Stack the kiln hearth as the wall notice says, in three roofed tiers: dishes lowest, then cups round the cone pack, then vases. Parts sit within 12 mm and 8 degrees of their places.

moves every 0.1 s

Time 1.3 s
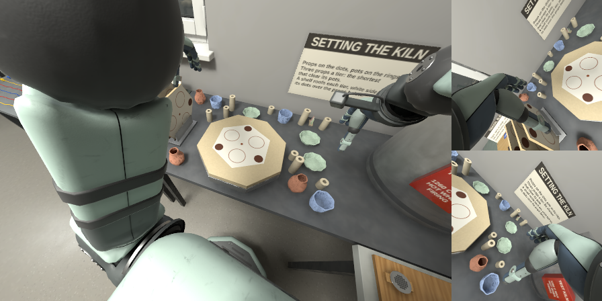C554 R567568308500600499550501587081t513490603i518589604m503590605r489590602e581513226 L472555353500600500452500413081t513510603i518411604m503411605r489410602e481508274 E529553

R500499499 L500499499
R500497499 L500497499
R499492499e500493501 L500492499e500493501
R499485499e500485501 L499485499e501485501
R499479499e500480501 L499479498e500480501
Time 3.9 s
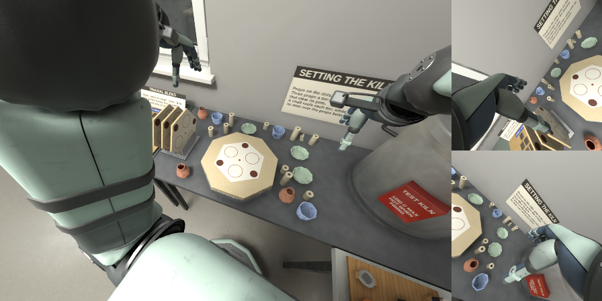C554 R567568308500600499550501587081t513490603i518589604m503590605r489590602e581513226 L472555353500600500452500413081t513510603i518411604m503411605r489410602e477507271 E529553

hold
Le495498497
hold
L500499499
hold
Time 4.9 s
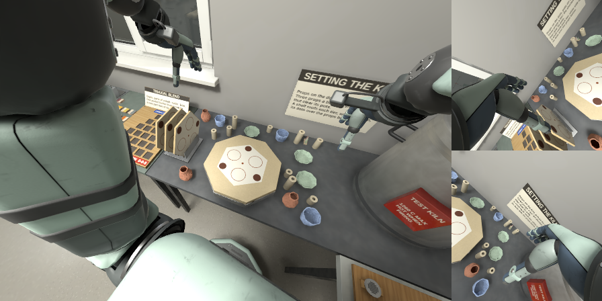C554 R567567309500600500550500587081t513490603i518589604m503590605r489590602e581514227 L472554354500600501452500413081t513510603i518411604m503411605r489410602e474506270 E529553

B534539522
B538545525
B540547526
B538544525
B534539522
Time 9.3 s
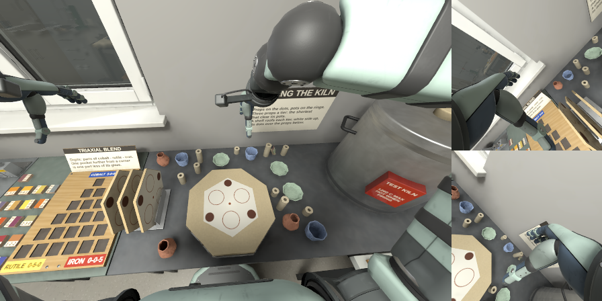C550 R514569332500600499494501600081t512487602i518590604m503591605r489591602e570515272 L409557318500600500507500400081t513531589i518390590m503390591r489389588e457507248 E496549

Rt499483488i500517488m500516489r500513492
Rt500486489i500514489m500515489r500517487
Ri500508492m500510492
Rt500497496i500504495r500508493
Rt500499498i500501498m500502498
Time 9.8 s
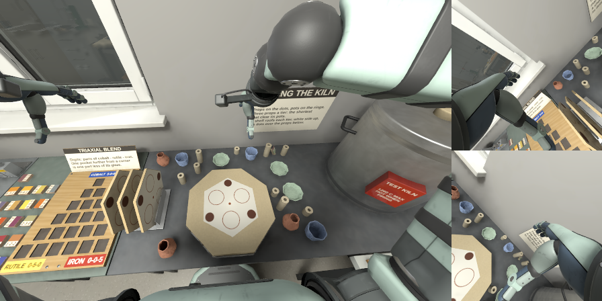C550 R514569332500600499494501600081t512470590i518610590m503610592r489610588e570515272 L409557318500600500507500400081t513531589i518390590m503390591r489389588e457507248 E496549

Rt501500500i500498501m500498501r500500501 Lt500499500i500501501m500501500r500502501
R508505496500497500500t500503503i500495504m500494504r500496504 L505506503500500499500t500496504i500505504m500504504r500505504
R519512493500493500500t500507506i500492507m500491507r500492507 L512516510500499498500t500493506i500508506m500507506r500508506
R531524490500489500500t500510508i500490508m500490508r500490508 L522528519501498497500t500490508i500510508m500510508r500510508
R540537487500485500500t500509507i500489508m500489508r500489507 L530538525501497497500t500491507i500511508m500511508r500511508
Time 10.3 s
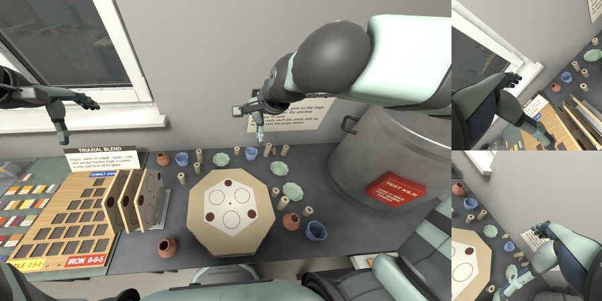C550 R521575330501600499484501599081t512475594i518602596m503602598r489604594e581519271 L414564323503600500509500400081t513525595i518397596m503396597r489397594e460508252 E496549

R545546486500483500500t500506505i500489508m500489507r500489507 L534545529500497496500t500493504i500512507m500512507r500512507e511509518
R544549485500483501500t500504503i500489506m500488505r500489506 L534546530501497495500t500495502i500512506m500512506r500512505e503506515
R542549484500483500500t500505503i500489505m500488503r500489504 L533547530501497495500t500495503i500511505m500511504r500511503e500507517
R541548484500484500500t500506503i500489503m500489501r500488502 L532547529501497495500t500494504i500511503m500511502r500511501e494507519
R542549484500484500500t500508503i500490501m500489500r500489500 L532548530501497495500t500493504i500510502m500511501r500510501e485506520
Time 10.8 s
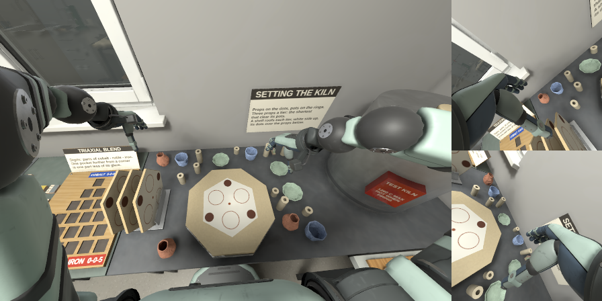C550 R543601322500600499454501589081t512485601i518585605m503584605r489586602e611544264 L432589339511599501514499401081t513515601i518415605m503414605r489415602e461513261 E496549

R542549485500483500500t500509503i500495500m500495500r500496500 L532546530501497495500t500493503i500509500m500511500r500510500e482509524
R542549485500483499500t500510502i500497499m500496500r500496500 L533546530502497495500t500491502i500508499m500511499r500510500e484514530
R542549485500483499500t500509501i500497500m500498500r500497500 L533547530502497495500t500490501i500509499m500511499r500511500e489521535
R542548485500483499500t500507501 L532547530501497495500t500490501i500510500m500511500r500511500e492527537
R542549485500483499500t500504500r500498500 L532547530501496495500t500490500i500511500m500511500r500511500e499533538
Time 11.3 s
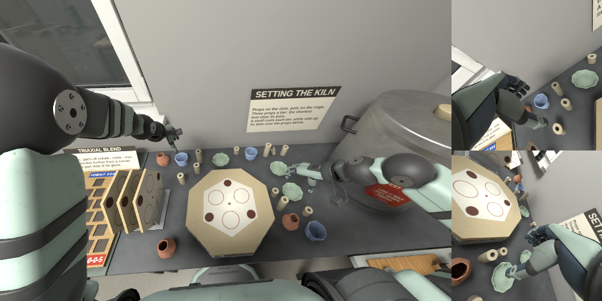C550 R566628314500600499429500570066t512498604i518577605m503577605r490578602e624580246 L450615356520598503520499402058t513502604i517430605m503431605r489431602e454522278 E496549

R542549485500483499500t500512501i500493500m500496500 L532546530501496495500t500490500i500505500m500504500r500505500e501537537
R542550484500483499500t500502500i500499500m500499500 L533547530501497495500t500489500i500505500m500504500r500504500e500542536
R535548487501485499500i500501500 L532547530501497495500t500489500i500504500e503546533
R526545490501488499500m500502500 L532547530501497495500t500497500i500501500m500500501
R518536493500492499500t500499500 L533547530501497495500t501488498i500508498m500505499e504556526
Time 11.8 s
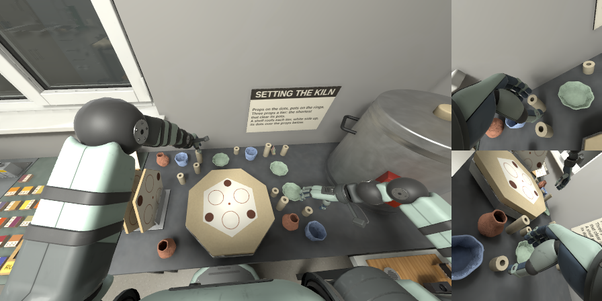C550 R585654307499600500412500548061t512502605i518576605m503576605r490577602e623592236 L468640373528596505525498403037t513487605i517439605m503438605r489438602e455545296 E496549

R511525495500496499500 L532546530502497495500t500499500i500501500m500501500e503561522
R505513497501498499500e501495503 L528543527502497496500t500496500
R501504498 L526538523501497496500t500490499i500504500m500502500
L520528518501498497500t499500500i500499500m500499500
R499499499500500500500 L513520513501499498500t499501500m500499500
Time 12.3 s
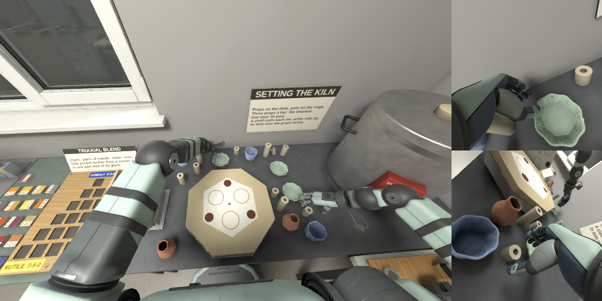C550 R589661306500600500410500545062t512502605i518576605m503577605r490577602e623591236 L484662387535593508530497405024t513478604i517443605m503441605r490439602e459575303 E496549

L507510507
L502503501
hold
hold
hold
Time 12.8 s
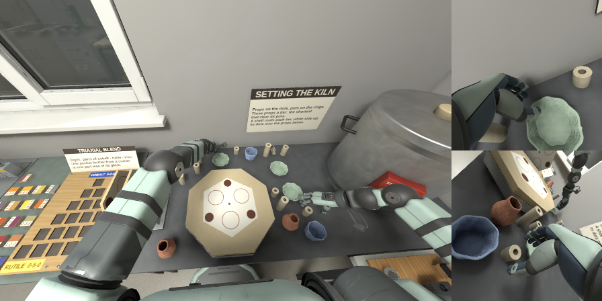C550 R588661306500600500410500544062t512502605i518576605m503577605r490577602e624591237 L486665389536593509530497405030t512482604i518440605m503439605r490439602e460581302 E496549

hold
R499498499
R498497498 L498498498
hold
R498499498 L499498498
hold
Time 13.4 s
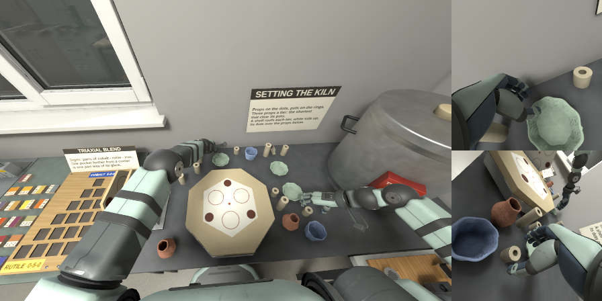C550 R588661306500600500410500544062t512502605i518576605m503577605r490577602e624591237 L486665389536593509530497405030t512482604i518440605m503439605r490439602e460580303 E496549

hold
R499508499t500501500i500498500m500498500r500498500
R498516500t500504500i500495500m500494500r500494500
R499517500t500508500i500492500m500491500r500491500
R499514499t500510500i500490500m500489500r500490500
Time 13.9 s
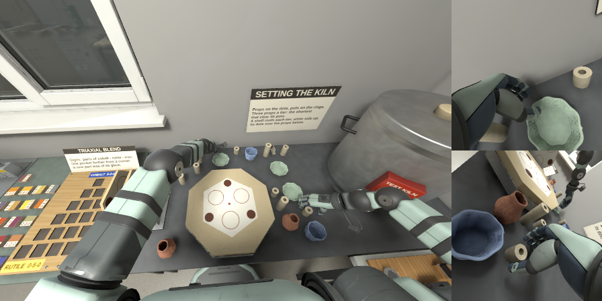C550 R588667306500600499410500545050t513507605i518570606m503570605r490570602e624590239 L486665389536593509530497405030t512482604i518440605m503439605r490439602e460580302 E496549

R499509499t500510500i500489500m500489500r500489500
R499504498t500510500i500489500m500489500r500489500
Rt500510500i500492500
Rt500509500i500494500m500495500r500495500
Rt500504500i500496500m500496500r500496500
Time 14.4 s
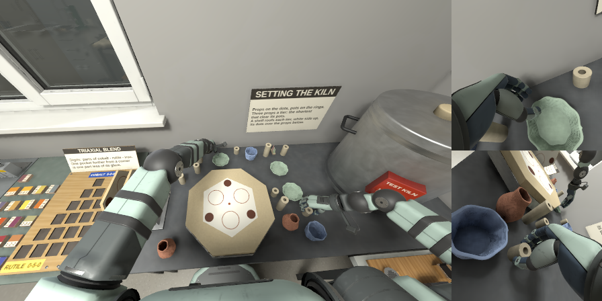C550 R588669306500600500410500545026t513519605i518558606m503558606r490557602e624589240 L486665389536593509530497405030t512482604i518440605m503439605r490439602e460580303 E496549

R499496499t500503499i500497499m500498499r500494500
R497485499500499500500t501508497i500494498m500497498
R494471499500498501500t501514496i500492498m500497498
R483456497500495501500
R471446496500490500500t501514497i499491498m500495499r500499500
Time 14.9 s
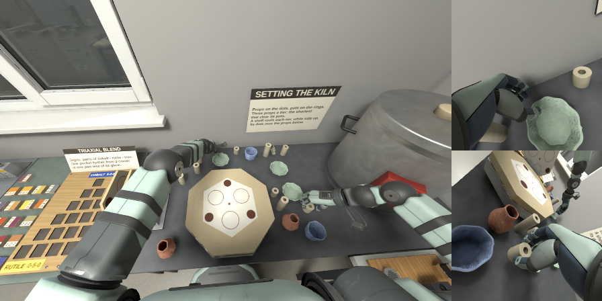C550 R583655306499600500408499539024t513521604i518557606m503557605r490552602e623590238 L486665389536593509530497405030t512482604i518440605m503439605r490439602e460580303 E496549

R459447495500485499500
R450454495500482500500t501514496r500499500
R441468495500480500500
R436483494500478500500m501494498
R432494493500476500500
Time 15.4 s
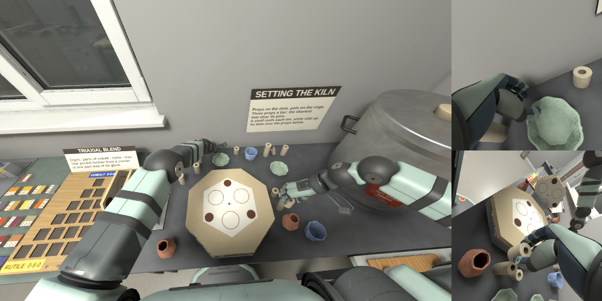C550 R554638303501600500400501504024t513521604i517557606m503557605r490551602e622572254 L486665389536593509530497405030t512482604i518440605m503439605r490439602e460581302 E496549

R430500492500475501500
R429503492500475501500
R429504493500475501500
R430503494500476501500e439488561
R430503493500476501500e434496553
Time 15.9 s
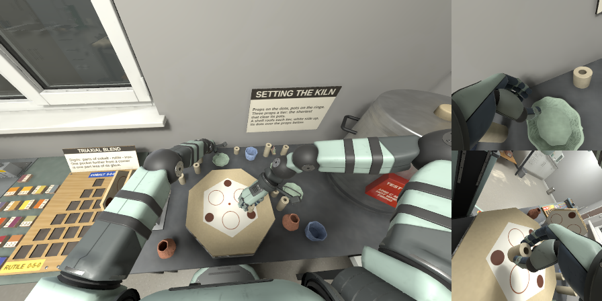C550 R518640300501600499409501459024t513521604i517557606m504557605r490551602e597554289 L486665389536593509530497405030t512482604i518440605m503439605r490439602e460580302 E496549

R429503493500476502500
R430503493500476501500
R438504493501479501500
R448508493501482501500
R467513495500488501500
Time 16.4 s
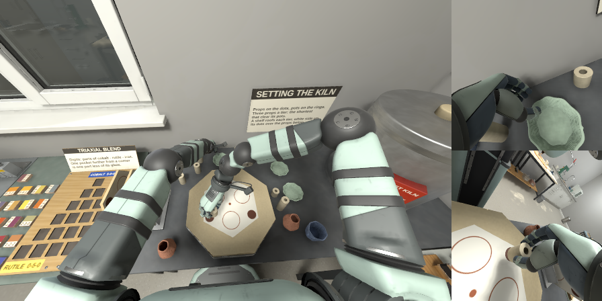C550 R486643297501600499431500427024t513521604i517557606m504557605r490551602e561554306 L486664388536593509530497405030t512482604i518440605m503439605r490439602e461580302 E496549

R484516497500494501500
R495515499
R499512500501499500500
R500506499
hold
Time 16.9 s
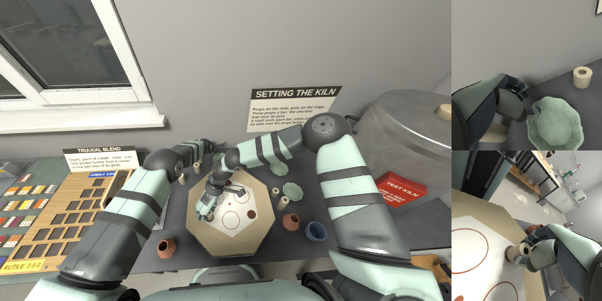C550 R483649296500600500434500425024t513521604i517557606m504557605r490551602e553559308 L486664388536593509530497405030t512482604i518440605m503439605r490439602e461580302 E496549

hold
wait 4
R501500500
hold
hold
hold
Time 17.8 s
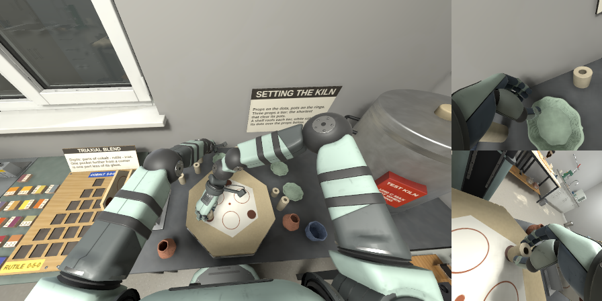C550 R484649297500600500434500425024t513521604i517557606m504557605r490551602e553559308 L486664389536593509530497405030t512482604i518440605m503439605r490439602e461580302 E496549

R500503497t500507499i500495499m500497499e501507502
R500505495t500501500i500499500m500499500
Rt500499500i500501500m500501500r500501500
hold
R500497499t500500499i500501500m500501500r500502500
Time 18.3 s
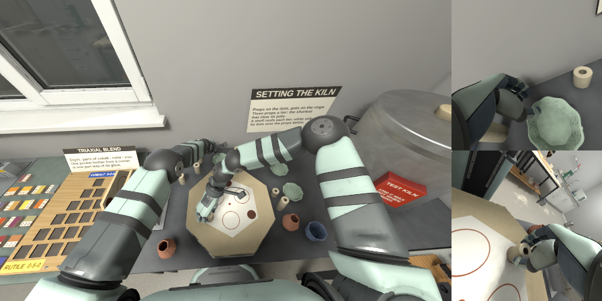C550 R484651296500600500434500425027t513519604i518558606m503558606r490551602e553561308 L486665389536593509530497405030t512482604i518440605m503439605r490439602e461580302 E496549

R500493499t500499500i500501500m500502500r500502500
R501482499500501500500t500495500i500506500m500505500r500506500
R504471501499503500500t500492500i500509499m500508499r500510500
R514469505498508500500t500490500i500511499m500510499r500515500
R526474510497515500500t500489500i500511500m500511500r500517500
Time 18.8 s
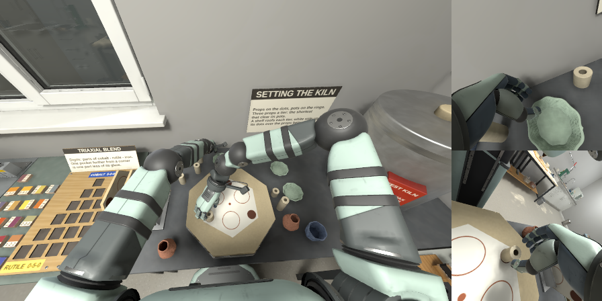C550 R487641297500600498430499429042t512512604i518567605m503566605r490562602e560554306 L486665389536593509530497405030t512482604i518440605m503439605r490439602e461580302 E496549

R539486517496523500500t500490500i500510500m500510500r500514500
R549498521495529499500t500494500r500509500
R553504523494532499500e563514479
R553506523493532500500
R553507523494531500500
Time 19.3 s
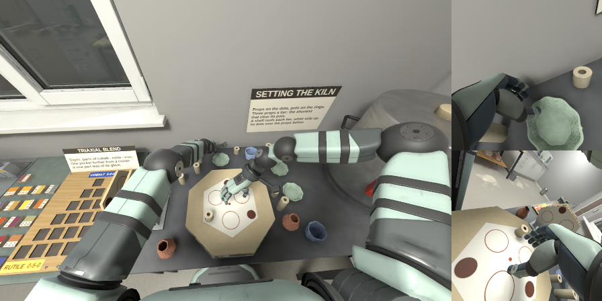C550 R511638308497599489404494474061t512502604i518576605m503576605r490577603e590557296 L486665388536593509530497405030t512482604i518440605m503439605r490439602e460580302 E496549

R553507523494532499500
R553507523494532499500
R552507523494532499500
R552507522494532499500
R552507522494531499500
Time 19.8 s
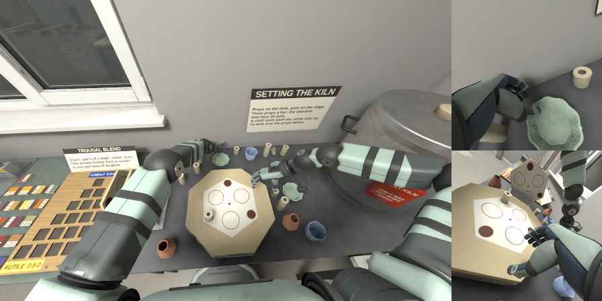C550 R539642320489598481406496534061t512502604i518576605m503576605r490577603e611564278 L486664389536593509530497405030t512482604i518440605m503439605r489439602e460580302 E496549

R544512518495526499500
R534518515497521499500
R522528510498514499500e503515499
R514535506498509500500
R508532503499505500500
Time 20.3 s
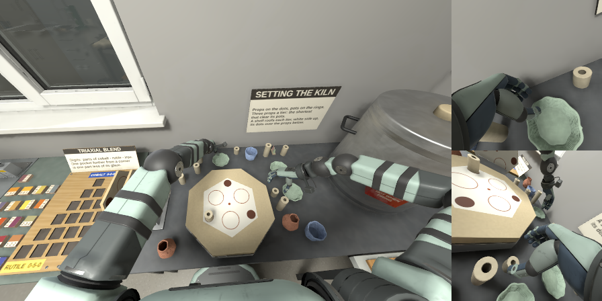C550 R556655328483596479423500564061t512502604i518576605m503576605r490577603e615572272 L486665389536593509530497405030t512482604i518440605m503439605r490439602e460581302 E496549

R505522502500503499500
R502510500
hold
hold
hold
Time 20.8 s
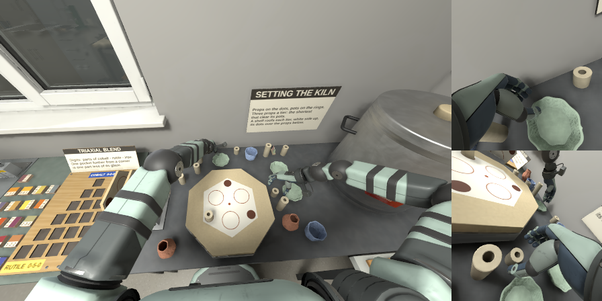C550 R557661328483596480425501566061t512502604i518576605m503576605r490577603e615574274 L486665389536593509530497405030t512482604i518440605m503439605r490439602e460580302 E496549

R499499499
hold
R498499499
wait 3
R499507499t500505500i500496500m500496500r500497500
R499515499t500509500i500492500m500493500r500494500
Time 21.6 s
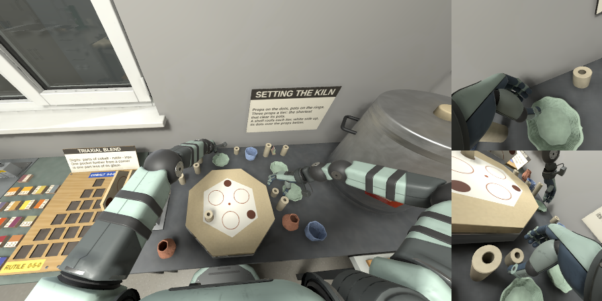C550 R557663328483596480425501566060t512503604i518576605m503576605r490576603e614574275 L486665389536593509530497405030t512482604i518440605m503439605r490439602e460580302 E496549

R499518500t500512500i500489500m500490500r500491500
R499515500t500512500i500489500m500489500r500490500
R499509499t500511500i500489500m500489500r500489500
R499503498t500510500i500489500m500489500r500489500
R499500499t501500500i500499500m500500501r500493500
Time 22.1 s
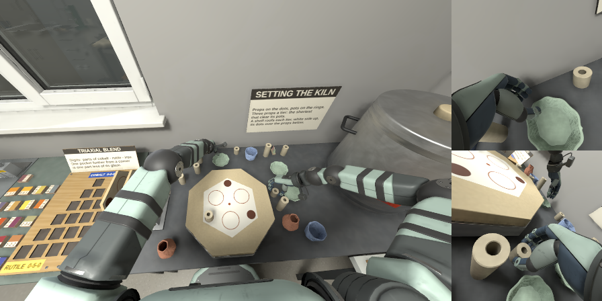C550 R557669328483596479425501566028t512519604i518559605m503559605r490561603e612577277 L486665389536593509530497405030t512482604i518440605m503439605r490439602e460580302 E496549

Rt501504499i500498499m500501500r500495500
Rt501510498i500496499m500500499
R500497499t501515496i500491498m500495498r500497500
R499487498t500510498i500492499
R498474497i499492498m500495499r500498500
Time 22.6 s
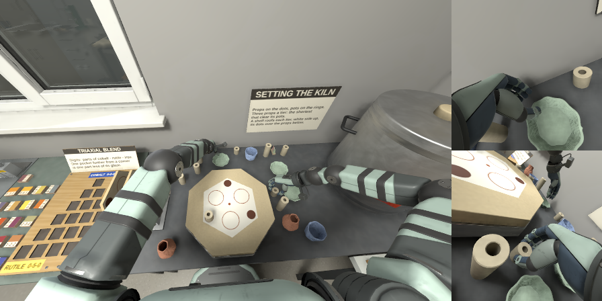C550 R557667328483596480425501566024t513522604i518558605m503560605r490555603e613576276 L486665389536593509530497405030t512482604i518440605m503439605r490439602e460580302 E496549

R495458495500497500500t500509498i499492498
R491448492500494500500t501511497
R485450487500491500500t501513497i500492498e505486489
R479460481500487500500i500491498m500495499r500498500
R468475472500479500500
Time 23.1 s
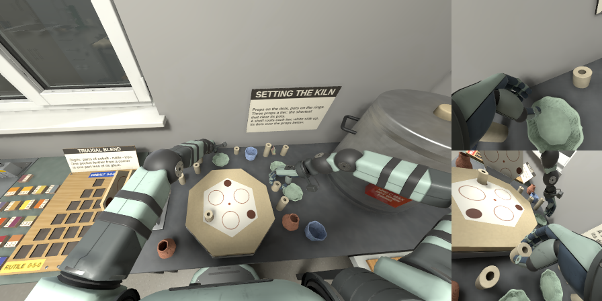C550 R551645323485596478417500555024t513522604i518558605m503559605r490553603e616568270 L486665389536593509530497405030t512482604i518440605m503439605r490439602e460580302 E496549

R459488465500473500500
R454495461500470500500
R453498460500469500500
R460503464500473500500
R469507471499480500500
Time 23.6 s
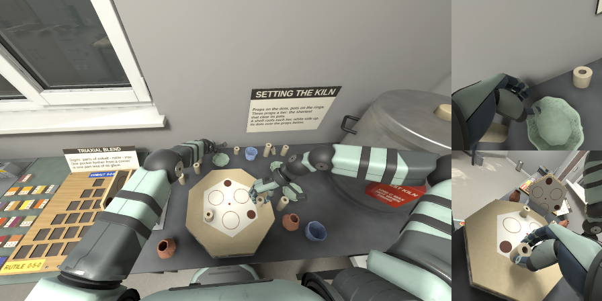C550 R530642304499597474400500506024t513522604i518557605m503559605r490552603e606561284 L486665389536593509530497405030t512482604i518440605m503439605r490439602e460580302 E496549

R481512482499488501500
R490514491500494501500
R496513496
R498510498500499500500
R499505499
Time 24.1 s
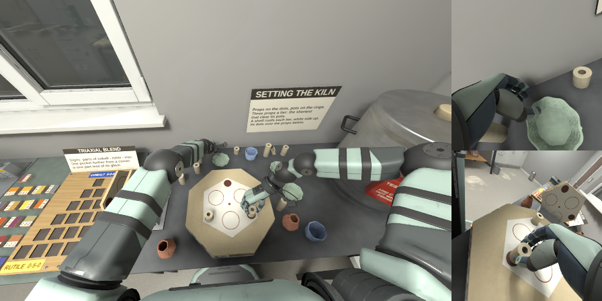C550 R524649299501596473400499494024t513522604i518557605m503559605r490552603e600563290 L486665389536593509530497405030t512482604i518440605m503439605r490439602e460580302 E496549

hold
hold
hold
R501503499t500507498i500496499m500498499 L500507499500499499500t500497500i500502500m500503500r500503500
R502505498t499500500i500499500m500499500 L502515500t500496500i500504500m500505500r500505500
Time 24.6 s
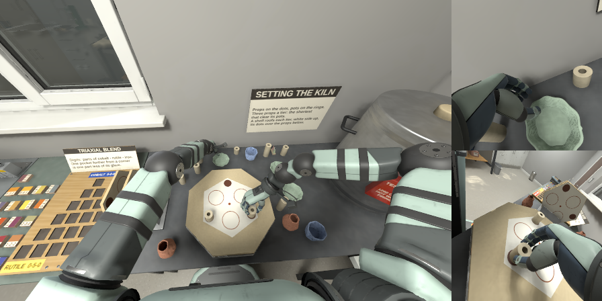C550 R525650299501596473400500494024t513521604i518557605m503559605r490552603e600564291 L486667389537593509531497405028t512481604i517441605m503440605r490440602e460582302 E496549

Rt500499500i500501500m500501500r500501500 L503517500t500496500r500505500
L502512500t500496500i500504500m500505500r500505500
R499497499t501500500i500501500m500501500r500502500 L501507498t500497500i500504500m500505500r500505500
R500492499t500499500i500501500m500502500r500502500 L500503498t500497500i500504500m500505500r500505500
R501480500501501499500t500495500i500505500m500505500r500506500e506493493 Lt500497500i500504500m500505500r500505500
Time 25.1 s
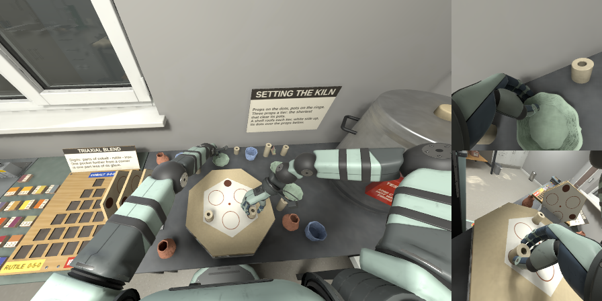C550 R525648299501596473400500494028t513519604i518559605m503561605r490554603e600563290 L488672389537593509531497405016t513476604i517447605m503448605r490448602e461591301 E496549

R503470503501502498500t500491500i500508500m500508500r500510500 Lt500496500i500504500m500505500r500505500
R512472510501506495500t500489500i500511500m500510500r500516500 Lt500496500i500504500m500505500r500505500
R523480520501511491500t500490500i500509500m501508500r500514500 Lt500496500i500504500m500505500r500505500
R534495531502516487500t500494500 Lt500496500i500504500m500505500r500505500
R543508540502520484500 L499497498t500496500i500504500m500505500r500505500
